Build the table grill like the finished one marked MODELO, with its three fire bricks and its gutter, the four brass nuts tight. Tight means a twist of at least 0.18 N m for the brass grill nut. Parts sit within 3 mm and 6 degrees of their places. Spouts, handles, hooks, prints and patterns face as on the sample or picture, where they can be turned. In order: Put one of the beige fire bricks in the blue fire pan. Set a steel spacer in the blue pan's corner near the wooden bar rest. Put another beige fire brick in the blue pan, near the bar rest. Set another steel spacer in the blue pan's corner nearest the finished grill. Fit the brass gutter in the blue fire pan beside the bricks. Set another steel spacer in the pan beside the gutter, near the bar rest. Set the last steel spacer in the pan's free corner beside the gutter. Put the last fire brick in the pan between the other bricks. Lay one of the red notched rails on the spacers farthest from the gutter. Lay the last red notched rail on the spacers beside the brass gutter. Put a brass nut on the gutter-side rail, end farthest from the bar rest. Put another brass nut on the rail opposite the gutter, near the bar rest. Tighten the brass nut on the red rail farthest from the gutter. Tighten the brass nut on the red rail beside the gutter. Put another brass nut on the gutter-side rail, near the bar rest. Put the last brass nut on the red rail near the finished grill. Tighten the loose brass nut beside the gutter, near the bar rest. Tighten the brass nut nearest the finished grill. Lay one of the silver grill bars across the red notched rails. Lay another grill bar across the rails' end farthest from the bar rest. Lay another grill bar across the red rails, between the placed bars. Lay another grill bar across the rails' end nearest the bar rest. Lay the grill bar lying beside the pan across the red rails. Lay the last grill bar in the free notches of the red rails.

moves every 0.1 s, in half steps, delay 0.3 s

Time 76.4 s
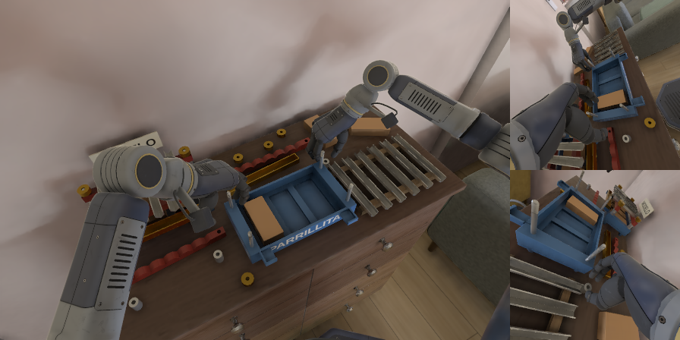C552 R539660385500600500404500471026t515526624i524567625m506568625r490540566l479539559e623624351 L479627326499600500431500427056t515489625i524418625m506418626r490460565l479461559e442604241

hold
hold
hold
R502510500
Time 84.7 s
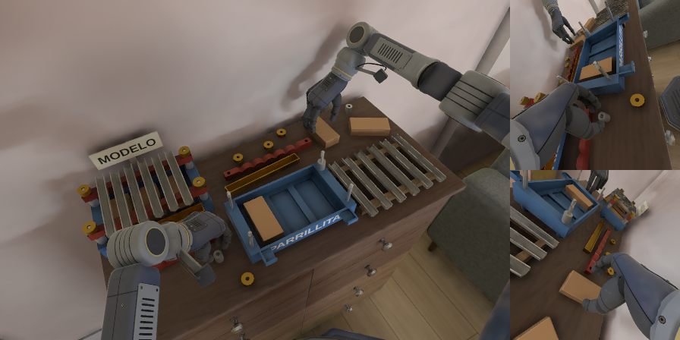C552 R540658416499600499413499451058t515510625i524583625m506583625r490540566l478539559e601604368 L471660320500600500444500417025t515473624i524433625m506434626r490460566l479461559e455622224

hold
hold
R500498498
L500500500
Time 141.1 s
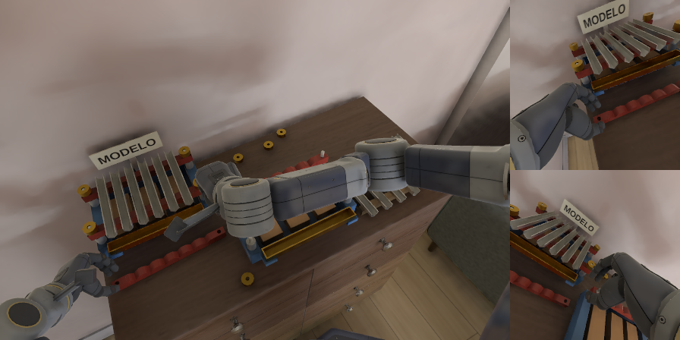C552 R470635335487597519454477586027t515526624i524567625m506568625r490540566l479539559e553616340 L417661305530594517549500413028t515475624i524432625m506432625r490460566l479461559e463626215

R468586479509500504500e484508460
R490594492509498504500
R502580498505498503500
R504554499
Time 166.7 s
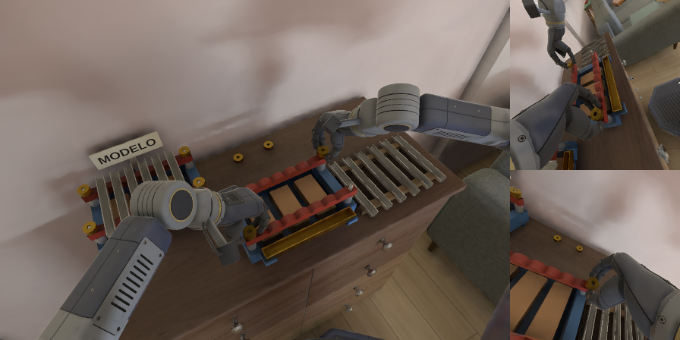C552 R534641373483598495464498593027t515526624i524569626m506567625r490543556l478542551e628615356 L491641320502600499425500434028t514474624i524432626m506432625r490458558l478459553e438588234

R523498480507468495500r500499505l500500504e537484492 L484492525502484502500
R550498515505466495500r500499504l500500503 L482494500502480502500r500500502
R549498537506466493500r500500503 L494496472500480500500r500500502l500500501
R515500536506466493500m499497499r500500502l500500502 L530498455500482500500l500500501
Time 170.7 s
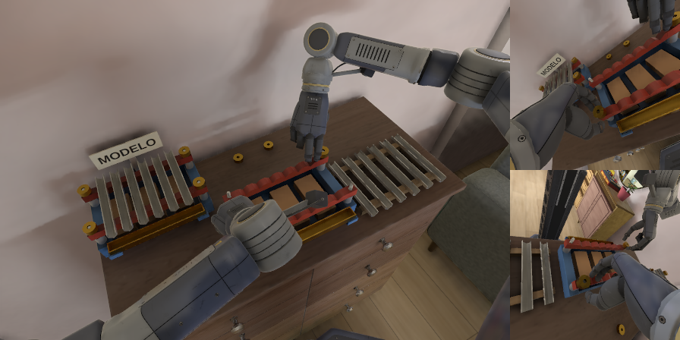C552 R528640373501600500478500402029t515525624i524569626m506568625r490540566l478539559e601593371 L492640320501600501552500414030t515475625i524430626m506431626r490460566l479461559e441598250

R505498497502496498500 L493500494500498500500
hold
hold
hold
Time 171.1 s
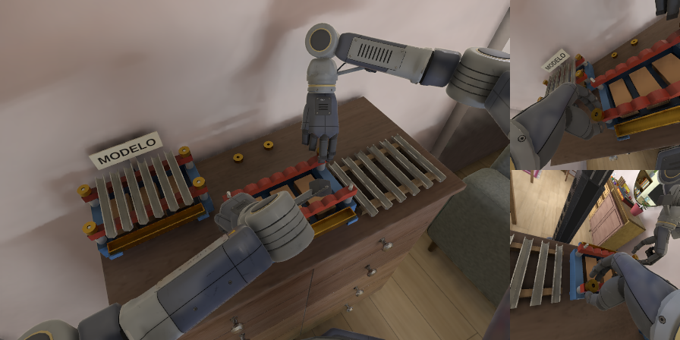C552 R534640373499600500494500400029t515525624i524569626m506568625r490540566l478539559e601593371 L492640320500600501560500420028t515475625i524432625m506431625r490460566l479461559e442600255

hold
hold
L502498498
hold
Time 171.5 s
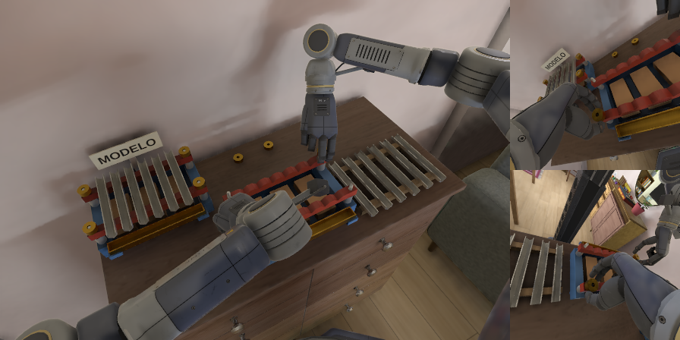C552 R534640373500600500494500400029t515525624i524569626m506568625r490540566l478539559e601593371 L491640320500600500560500420028t515475625i524432625m506431625r490460566l479461559e442600256

R500500498
hold
hold
R519498488e518498500
R532498482e533500499 L498498498
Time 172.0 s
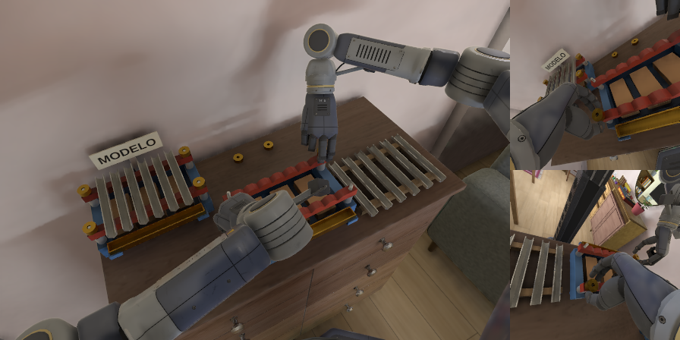C552 R534640373500600500494500400029t515525624i524569626m506568625r490540566l478539559e601593371 L491640320500600500560500420028t515475625i524432625m506431625r490460566l479461559e442600256

R527500500t500501500 L483500492e493488474
R506500520 L470500487
R467500519 L484500480
R437500507 L511500478
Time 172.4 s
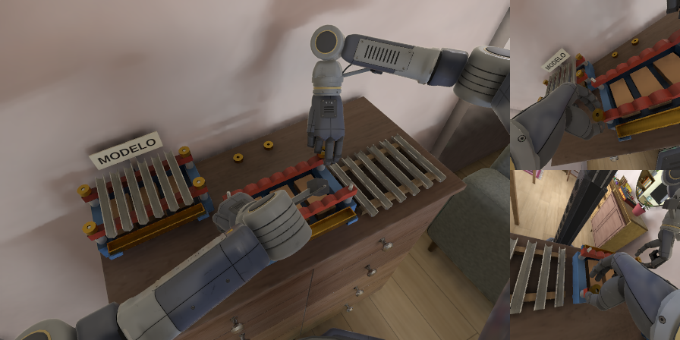C552 R538640371500600500494500400029t515524624i524569626m506568625r490540566l478539559e605593371 L491640320500600500559500420028t515475625i524432625m506431625r490460566l479461559e442599256

R452498487 L540500503
R487498473 L554500532i500501500
R538500477e539506500 L536500541e514502567
R570498491e562508499 L502498529
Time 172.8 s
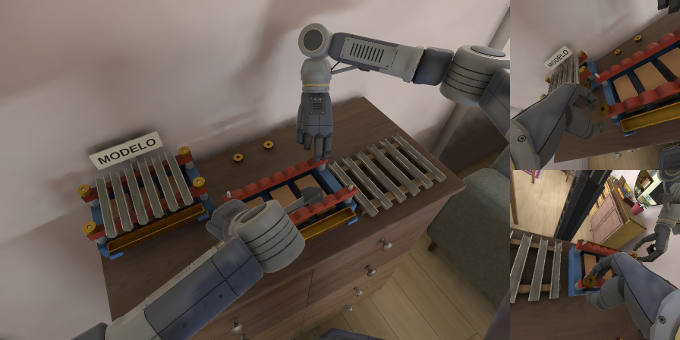C552 R531640374500600500494500400030t515525624i524571626m506569625r490540566l478539559e598592371 L488640317500600500560500420029t515475625i524430625m506431625r490460566l479461559e441598250

R555498510e539504498 L469496493
R514498521t503504500e498494502 L449498460
R464498517t501501500e454486504 L467500456t498500500
R432500504 L500500469t498498499
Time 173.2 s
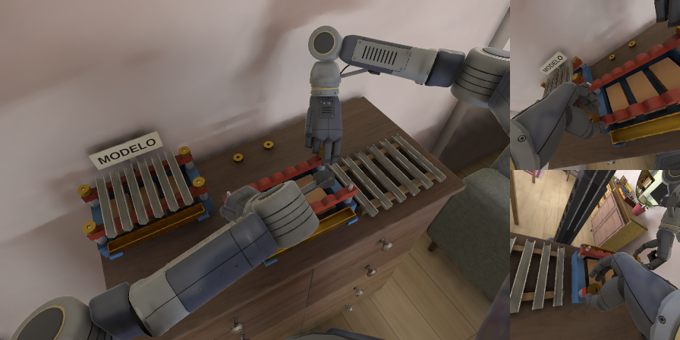C552 R538640371500600500494500400031t514523625i524569626m506568625r490540566l478539559e604593371 L493640324500600500560500420028t515475625i524431625m506431625r490460566l479461559e443599261

R450500487 L538502504
R491500476 L556502535
R542500478 L538500541
R570498491 L504496528
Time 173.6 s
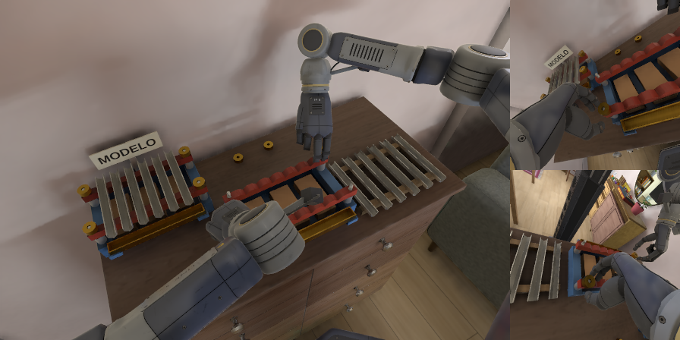C552 R529640374500600500494500400029t515525625i524570626m506569625r490540566l478539559e598592371 L489640317500600501560500420030t515475624i524429626m506431625r490460566l479461559e441598250

R554498508 L467496491e485486454
R514498521t502504500 L447498460e478484413
R463498519t500501500 L467500456t499500500
R432498504e430484503 L502502470t499498500
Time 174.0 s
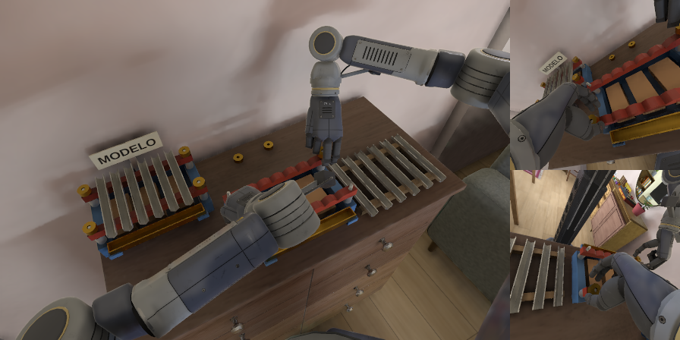C552 R538641371500600500494500400030t515523625i524569626m506568625r490540566l478539559e604594371 L493640324500600500560500420028t515475624i524431625m506431625r490460566l479461559e444601261

R450500487e455490500 L538502504
R489502475e498500500 L556500535
R540500478 L538500541
R572498491 L502498527
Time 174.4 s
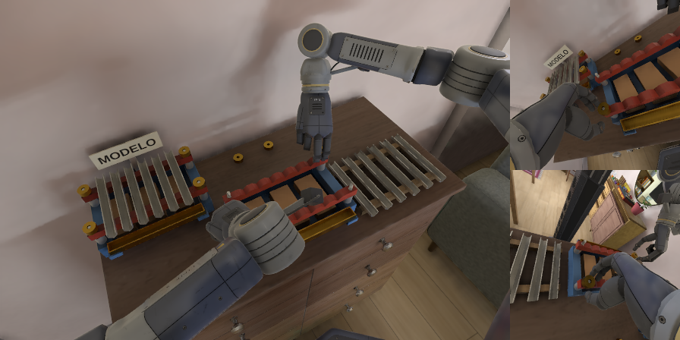C552 R529640374500600500494500400029t515525625i524570626m506569625r490540566l478539559e598592371 L489640317500600500560500420030t515475624i524429626m506431625r490460566l479461559e441599250

R556496508 L467498493
R512498521t503504499 L449498462e479488416
R463498519t501501500 L467500456
R434500504 L500500469
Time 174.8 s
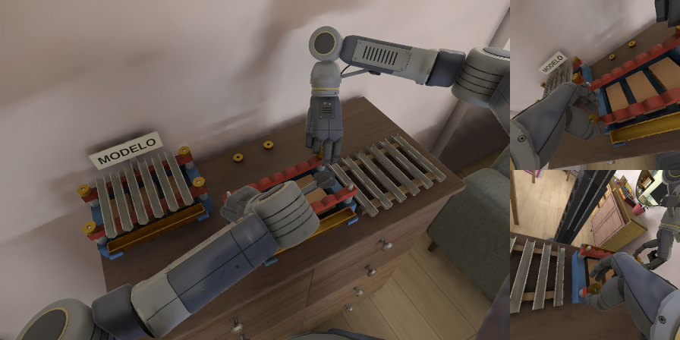C552 R538641371500600500494500400030t514523625i524569626m506568625r490540566l478539559e604593371 L493640324500600500560500420029t515475624i524431625m506431625r490460566l479461559e444600261

R450500487 L538500504
R489500475 L556500535
R540500478e541504501 L539500539e515502565
R572498491e564504499 L502498527
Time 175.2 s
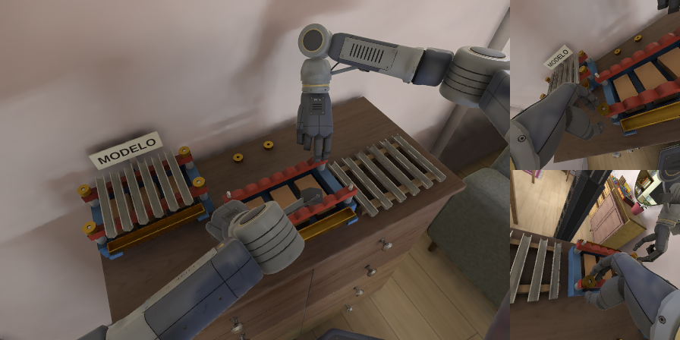C552 R529640374500600500494500400029t515525625i524570626m506569625r490540566l478539559e598592371 L489640317500600500560500420030t515475624i524429626m506431625r490460566l479461559e441600249

R554498508e539502498 L467496493
R512498521t502504499e498498500 L449498460
R463498519e454490502 L467502456
R434500504t500501500e432488502 L500502469
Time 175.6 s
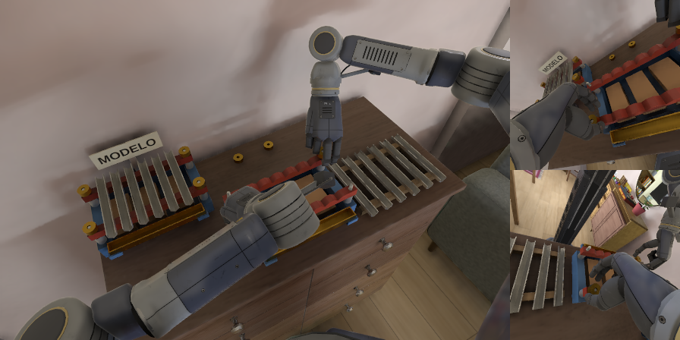C552 R536641371500600501494501400032t514522625i524569626m506568625r490540566l478539559e604593371 L494641324500600500560500420029t515475624i524431625m506431625r490460566l479461559e444600261

R450502487t500499500 L538500504
R491500476 L556500535
R540498478 L538500541
R570498491 L504498528
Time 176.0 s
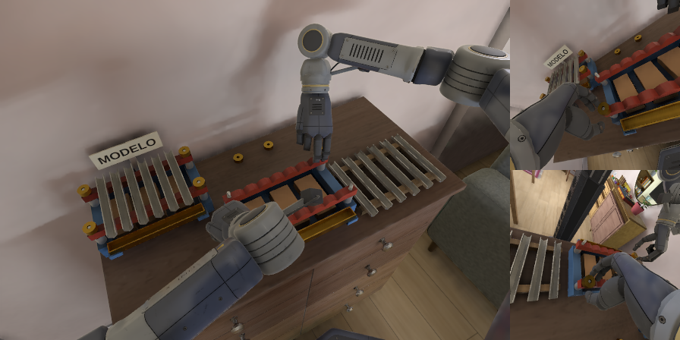C552 R529641374500600500494500400029t515526624i524569626m506569625r490540566l478539559e598592371 L489640317500600500560500420030t515475624i524429626m506431625r490460566l479461559e441599249

R554498508t502502500 L467496493
R516498520t502504500 L450498465e479486420
R481498510e474488505 L475500472
R462500494e467490503 L513500495
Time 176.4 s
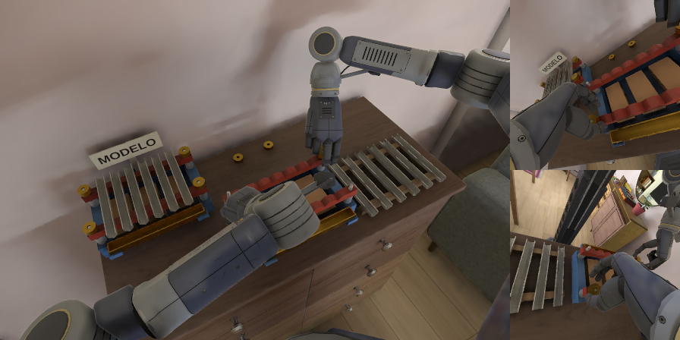C552 R538641371500600500494500400031t514523624i524569626m506568625r490540566l478539559e604594371 L493641324500600500560500420029t515475624i524431625m506431625r490460566l479461559e444601261

R475500493 L523500505
R497500497
Rt499500500
L503498497
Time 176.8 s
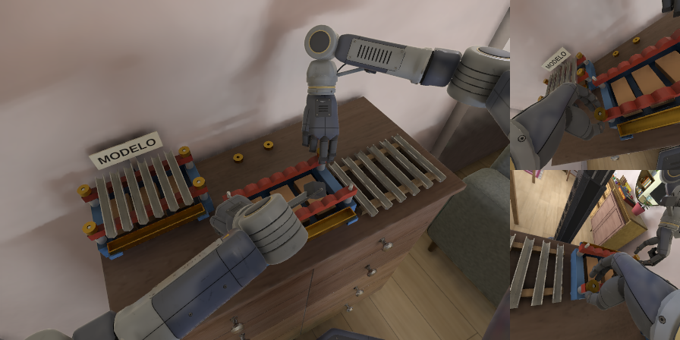C552 R533641373500600500494500400029t516525625i524569626m506568625r490540566l478539559e602593371 L490641320500600500559500420029t515475624i524431625m506431625r490460566l479461559e442600254

hold
hold
hold
hold
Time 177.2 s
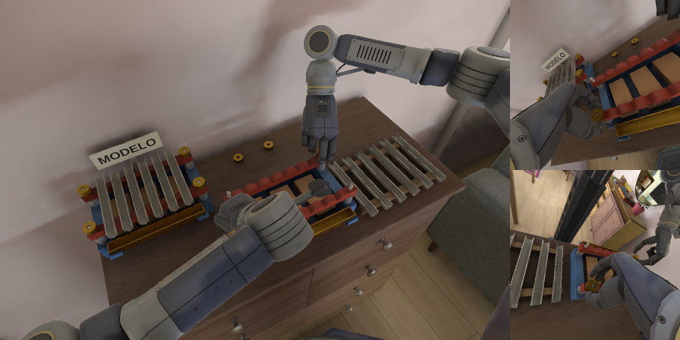C552 R534641373500600500494500400029t515525625i524569626m506568625r490540566l478539559e601593371 L491640320500600500560500420029t515475624i524431625m506431625r490460566l479461559e442600255

R519498488
R534498483 L499498496
R526498502 L483498492
R506498522 L472500488
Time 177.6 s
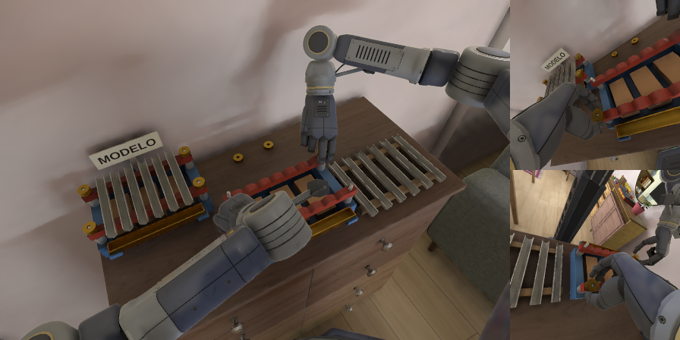C552 R534641372500600500494500400029t515524625i524569626m506568625r490540566l478539559e601593371 L491641320500600500560500420029t515475624i524431625m506431625r490460566l479461559e442600255

R467500521 L486500481
R437500507 L511500478
R450500485e455492500 L538500504
R487500473m500499500e498498500 L554500532
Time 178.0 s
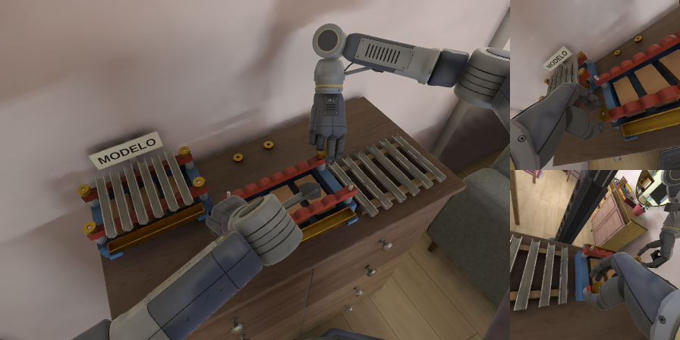C552 R537641374500600500494500400030t515524625i524569626m507569625r490540566l478539559e605593371 L487641319500600500560500420029t515475624i524431625m506431625r490460566l479461559e441600250

R538500477e539506500 L537500539
R570498491 L504498528
R555498510 L469498493
R518498520t503505499 L450498465e480486420
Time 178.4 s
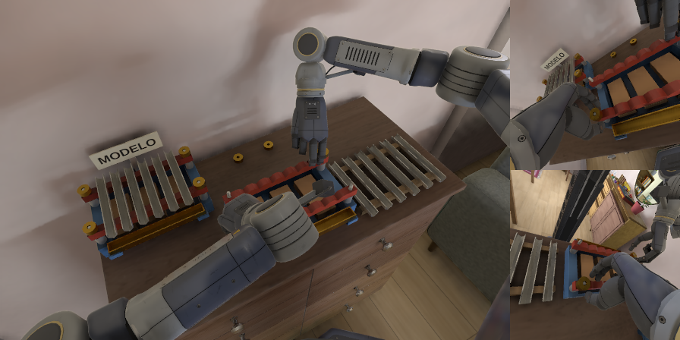C552 R529641371501600500494500400029t515524625i524569626m506568625r490540566l478539559e597592371 L494641321500600500560500420030t515475624i524431625m506429626r490460566l479461559e444602259

R482498508t501502500 L475500472
R463500492 L513500497
R475502493 L521500507
R496500499 L511500504
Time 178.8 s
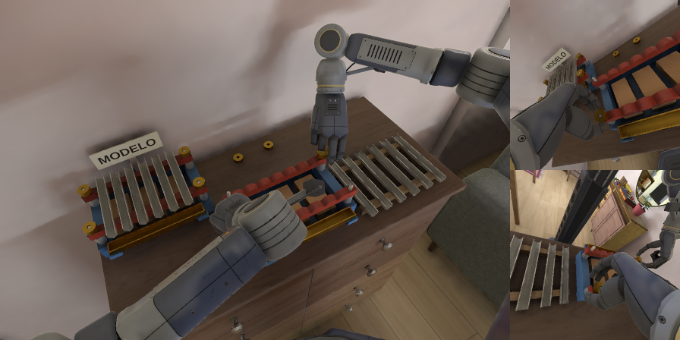C552 R538641374500600500494500400029t515525624i524569626m506568625r490540566l478539559e605593371 L488640320500600500560500420030t516476625i524431625m506431625r490460566l479461559e442601252

hold
R503496495
hold
hold
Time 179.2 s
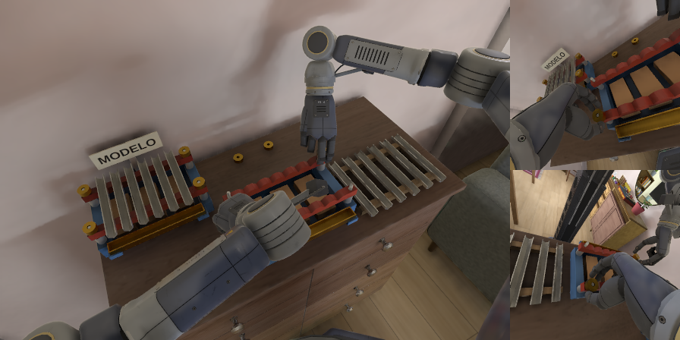C552 R534641373500600500494500400028t515525625i524569626m506569625r490540566l478539559e601593371 L491641321500600500560500420029t515475624i524431625m506431625r490460566l479461559e442601255

hold
Rt500500499
R502500498t500501500i500494500m500495500 Lt500495500i500505500m500505500
R502500498
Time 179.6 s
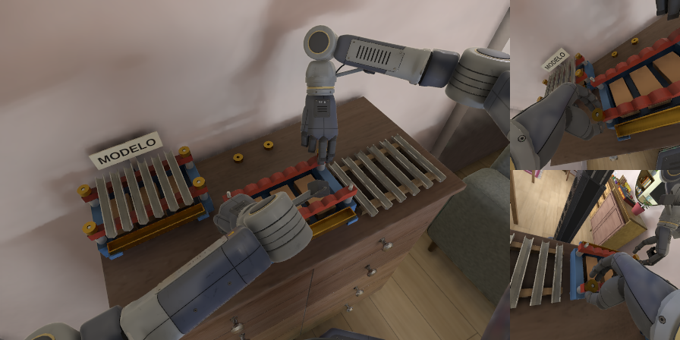C552 R534641373500600500494500400029t515525625i524569626m506569625r490540566l478539559e601593371 L491641320500600500560500420029t515475624i524431625m506431625r490460566l479461559e443601255

Ri500494500m500495500 L503500497t500495500i500505500m500505500
Ri500494500m500495500 Lt500501500m500500499
Rt500507498i500497499m500498499 Lt501491498i499504499m500505498r500500499l500500499
Rt501517495i499493497m499494497r500500498l501500498 Lt502482494i498509497m500510496r500500497l501500498
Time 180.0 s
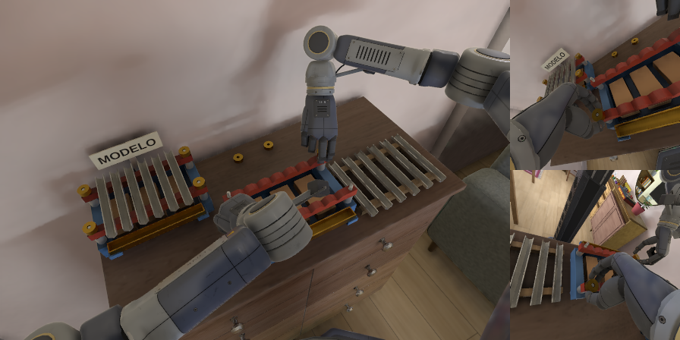C552 R534641373500600500494500400024t515525625i524564626m507565625r490540566l478539559e601593371 L491641320500600500560500420023t515472625i524435626m506434626r490460566l479461559e443601255

Rt502525492i498489496m499490495r500500497 Lt502478493i498511497m499512496l501500497
Rt502526492i498488496m499488495l501500497 Lt501483495i499509498m499509497r500500497
Ri498487496r500500497 Lt501484495r500500497l501499497
Rt503524492m500488495r500500497l500500498 Li499508497
Rl500500498 Lr500500497l500500498
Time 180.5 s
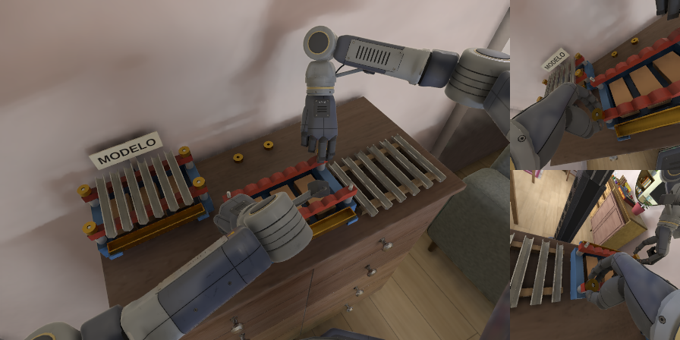C552 R534641373500600500494500400020t515528624i524562625m506564625r490540565l479539558e601593371 L491641320500600500560500420020t515470624i524436625m506435625r490460564l479461558e443601255

Rr500500497l500500498 Li498508497m500509496r500499497l500500498
R500498498500520500500 L500498498500522500500
R502498498500556500500r500501497l500501498e550512495 L500500498500562500500t501483494r500499497l500499498e480466420
R503500497500578500500 L501500496500586500500
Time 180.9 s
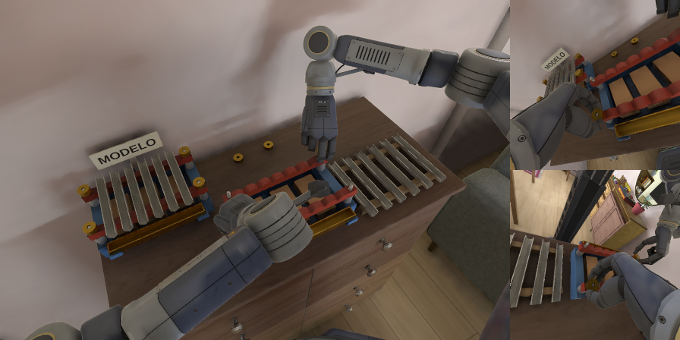C552 R534641373500600500494500400018t515529624i525562625m506563625r490540561l479540555e601593371 L491641320500600500560500420019t515470624i524436625m505435625r490460561l479460555e443601255

R503500497500584500500e578524482 L501500496500594500500t501479493i499509497m500510496r500499498l500499498
R502498498500580502500r499501498l500501498 L502500498500590500500t500477491i498512496m500512495l500499499
R503498497500570502500 L500500498500578498500t500477492r500499499e493426466
R502498498500564500500e553510481 L500500498500572498500r500499499
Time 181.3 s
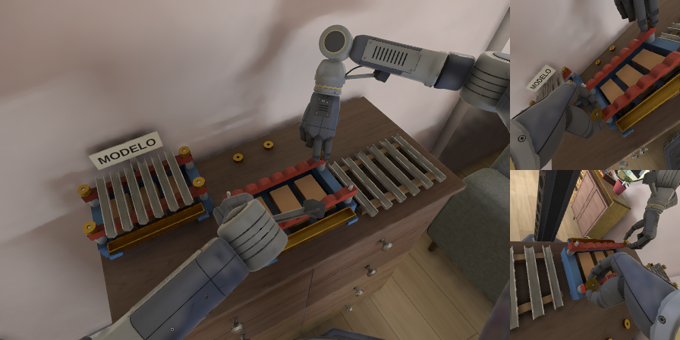C552 R534641373500600500460500408018t514529624i525561625m506563625r490541558l479540553e611596370 L491641320500600499524499403019t516470624i524436625m505436625r490459558l478460552e439595241

R502500498500564500500t505522493i497489496m500489496r500502499 L500498498502570498500t498480493i499511496m501510496
R502498498500564500500t506524491i497488495m500488495 L500498498502570498500t497477492i499512496m501511496r500499499
R502498498500566500500e541498482 L502498498500574500500t495478492e499544522
R502500498500574500500t507524491m499487494 L502498498500584500500
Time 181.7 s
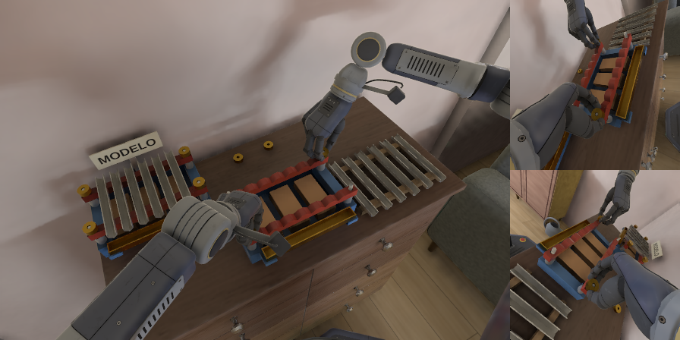C552 R534641373500600500421500439018t513529624i525561625m506563625r490542556l478541551e625600365 L491641320500600499470499405018t518469624i523436625m505436625r490458556l478459551e438580232

R502500498500582500500t508524491 L502500498500594500500t493478492m500510496
R502500498500584500500 L502500498500596500500e501516580
R502500498500584498500t511523492i496488496m499486494 L503500497500592500500t489478491
R502498498500588498500t514523492m499485494 L503498497500564500500
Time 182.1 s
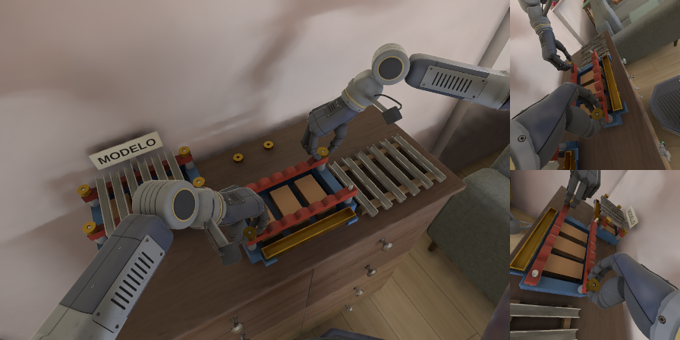C552 R534641373500600500401500484018t511529624i525561625m507564625r490543556l478541551e634600360 L491641320500600499425499434018t521469624i524436625m506437625r490457556l478459551e438587237

R502498498500588500500 L504498493500528500500t489479491
R503496495502560502500t517523492i497486495 L504498491
R502496490502524500500i497484494m500490496
Lt489477492m501507497
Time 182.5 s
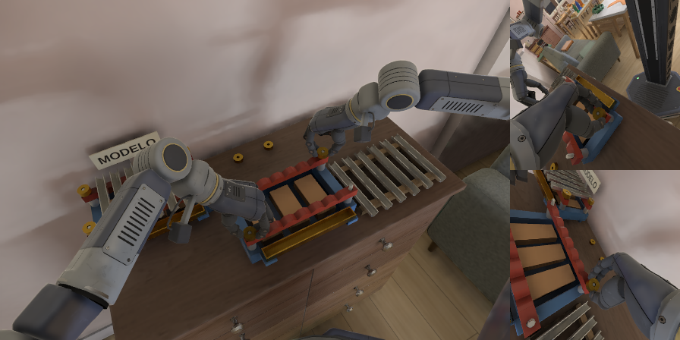C552 R534642373501600500415501553017t508531623i524562625m506564625r490543556l478541551e634601360 L491641321500600500400500498018t520469624i525435625m505438625r490457556l478459551e439589252

hold
Rt517525491i495482493m500490495 Lt489475490i497515495m501508496
Rt518528489i495480492m499488494 Lt490472489i497516495m501509496
R498498491498504500500 L504498491500504500500t490472488
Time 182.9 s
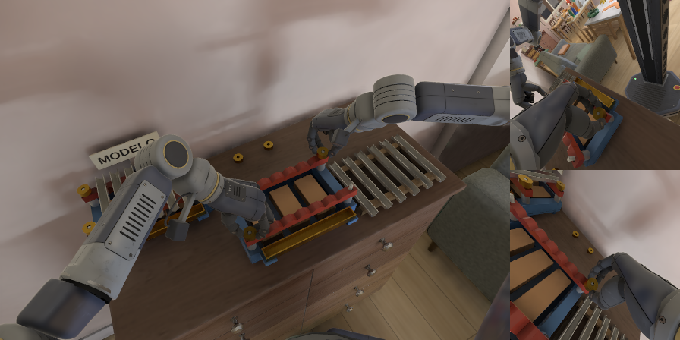C552 R534641373499600501432499573016t509531623i526563626m506561624r490543556l478541551e631604361 L491641321500600501400500500018t519470624i525435625m505439625r490457556l478459551e439590252

R498498491498530500500t519528488 L504500491500532502500e505492536
R498498489498562500500e434512521 L504500493500564502500e514488568
R498498491498554500500t520528488i495479491m500490495 L504500493498556500500e512492560
R498498491500524500500 L502500490498526500500t489472487
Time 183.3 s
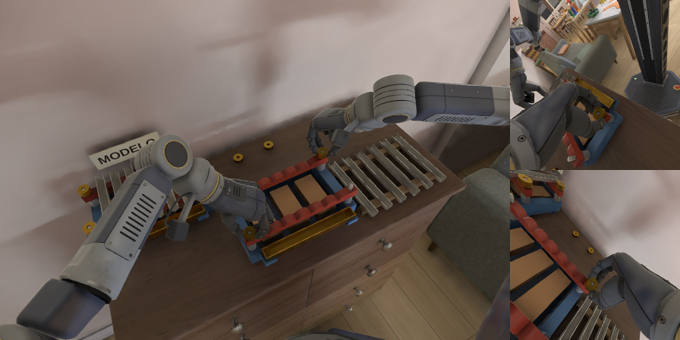C552 R534641373500600501433499574015t509531623i525563626m505560624r490543556l478541551e630604361 L491641321500600501400500501018t519470624i524435625m505438625r490457556l478459551e439590252

R495496487500506500500t520528488i495478491m501494498 L499498487t511474490i497518495m499511495
Ri494477490m501499500 Lt514487496m499509496
R488498489498498498500t513522491i494477491m500502501 Lt511492498
R488498489498486500500t507509497i498490497m500501500 L486498497t510498500i499506497m500505497r500500501l500500501
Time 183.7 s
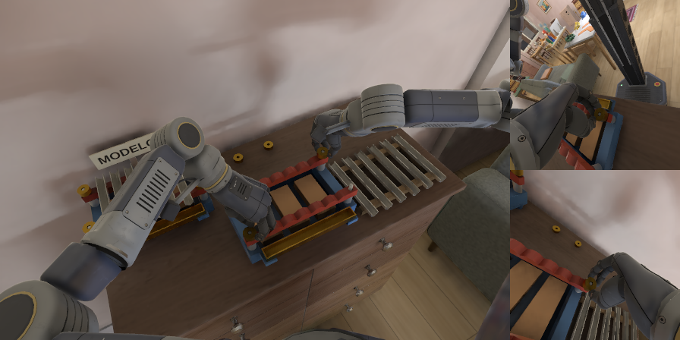C552 R535641374499600500460499591011t511532623i526563626m505554621r490543556l478541551e622606364 L492641322501600500406501533000t503453617i524439625m506444623r490457556l478459551e441588262

R490498490498472500500t500499500i504500500m500500499 L489494496t506514505i500496500m500495500r500503503l501501503
R492498490498466500500t500498500i502501500m500502500 L491486496t507527508i501487501m500487502r500502506l501502507
R492498490498466500500t499497500i502502500m500503500 L493480496t503530508i501486502m500486502r500502509l500501504
R494498490498476500500t500496500i501503500m500505501 L495470503502494502500t505528505i500489501l500501502
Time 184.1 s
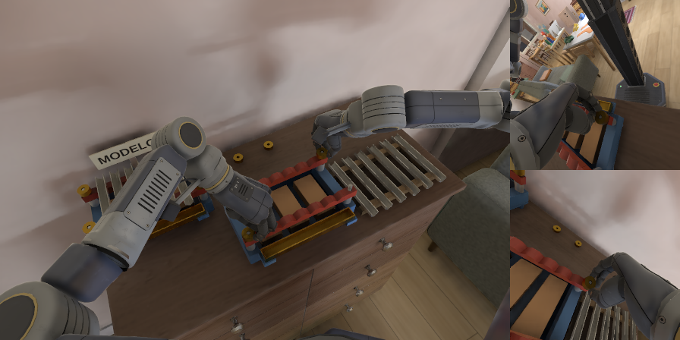C552 R535641373500600501457499590010t512533623i523565626m505552621r490543556l478541551e623605363 L492640321501600500406501534000t507448616i524443624m506443624r490457556l478459551e441588262

Rt501491500i500506499m500516503r500498504l500500502 L495458513502490502500t503511501m500495500l500500502
R492496490t502492501i499506499m500521505l500499503 L492464529500482500500t503502500e502478517
R491492492t502494501i498504499m501524506r500498507l501498506 L490478547500472500500e504482519
R497470497500496498500i498500500m501513503r500500504l500499503e496478511 L488488555500468500500l500500502e507490524
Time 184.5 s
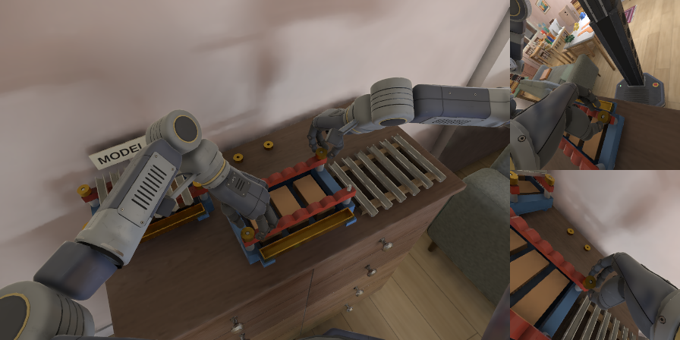C552 R535641373500600500439500579016t512530623i526569626m505553619r490543556l478541551e628604362 L491636321500600500405500532032t512477624i524429626m506429626r490460565l478460557e440586262

R498444502500492500500t501499501i499498500m501502501r500500504e494464517 L490490557500468500500e507496522
R479460520500484500500m500496500r500500502l500500502e486472517 L492490558502468500500e510496521
R453498545500476500500t501500500m500495500r500500502e470490514 L492490558502466500500e507494522
R441528557500474500500r500500502e463502510 L490490557500466500500e509492524
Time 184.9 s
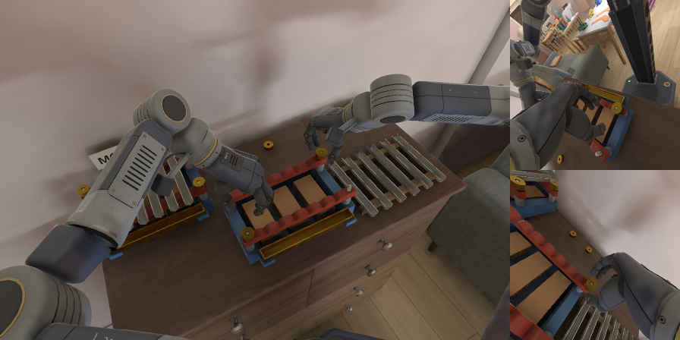C552 R533638372500600500437500578038t514522624i524574625m506576625r490541562l478540556e627602363 L489630331500600500401500514036t516479624i524428625m506428625r490460566l478461559e441582266

R438544558500474500500l500500502e461510508 L490492557500468500500e509492524
R439550556500474500500r500499501e458512507 L490492555502468500500
R441552555500474502500r500499501l501500501e451510508 L490490555502468500500
R443552553502474502500 L492488556502468500500
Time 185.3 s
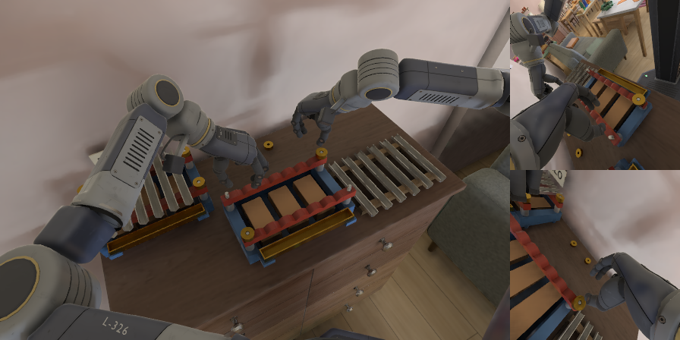C552 R527635379500600500427500569036t515522624i524573625m506573625r490541564l478540557e622599366 L488628343500600500400500492036t516479624i524428625m506428625r490460566l478461560e443581271

R443552553502474500500l501499501 L492490556502468502500
R446556550502474500500 L492490556500466502500
R453560545502474502500 L492490558500468500500
R469556530500480502500 L490492555502468500500e517490526
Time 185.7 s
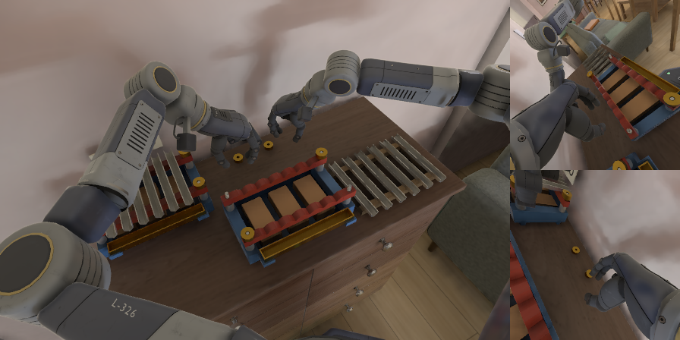C552 R512647394500600499414501551035t515522624i524572625m506572625r490540566l479540559e612601368 L485626358501600500406500465036t516479624i524428625m506428625r490460566l478461560e445579276

R487544514500488500500 L491492549502470500500e515486526
R498526502502494500500 L495492532502480500500
R503508497
R503500497
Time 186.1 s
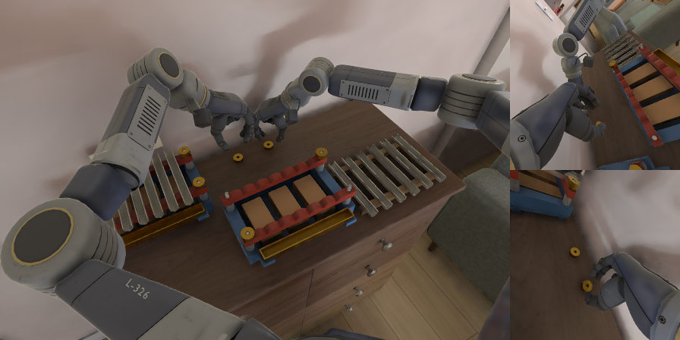C552 R502658404500600499406500535035t515522624i524572625m506572625r490540566l479539560e599604367 L483625369500600499417500445036t516479624i524428625m506428625r490460566l478461560e449577282

hold
hold
hold
hold
